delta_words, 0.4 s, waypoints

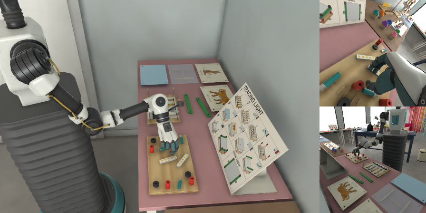R 55 858 773, 1 100 -2, 39 -2 -92, 26, tips 15 26 124, 24 67 126, 6 68 125, -10 40 66, -21 39 59. Base. Camera 906, 0 62 78, 100 -1 0

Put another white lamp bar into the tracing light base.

R left 3 near 14 tipaway 0 open 1t499499500i500500500m500500500r500500500l501500499 B500500500
